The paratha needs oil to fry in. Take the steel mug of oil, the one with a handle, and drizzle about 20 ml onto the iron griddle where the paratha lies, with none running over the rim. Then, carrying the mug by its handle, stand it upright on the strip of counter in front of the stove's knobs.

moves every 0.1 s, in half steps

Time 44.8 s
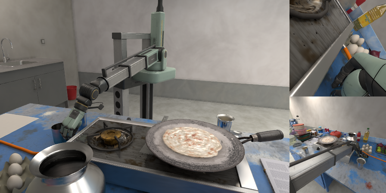C518 R414612442468594513475505403002t516538624i521557626m504553626r487549622e445558485

hold
hold
Rt500516494i499488495
Ri499487495m501495498
hold
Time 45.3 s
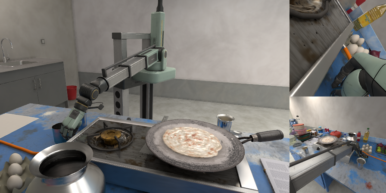C518 R414612442468594513475505403001t516538624i521557626m504552625r487549622e445558485

hold
hold
hold
hold
hold
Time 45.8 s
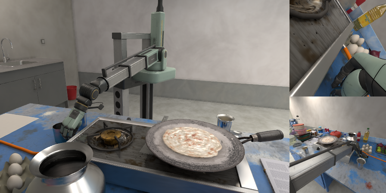C518 R414612442468594513475505403001t517538624i521557626m504551625r487549622e445558485

Rt499516494i499490496r502495497
Rr502493496
Rr502493496
Ri499489496r501495497
Rm500496498r500496497
